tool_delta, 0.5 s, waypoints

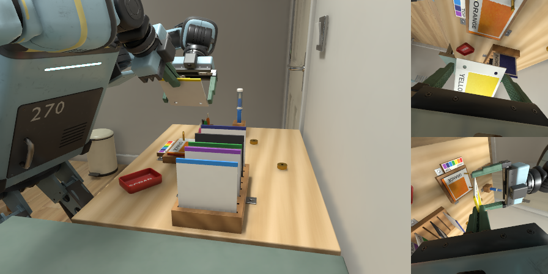R -74 95 677, 39 68 63, 15 -72 68, 2. L -49 150 743, -14 71 -69, 98 0 -20, 110. Base. Camera 320, -1 33 94, 100 2 0

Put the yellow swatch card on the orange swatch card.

R500500500500500500498 L500501501501500501487
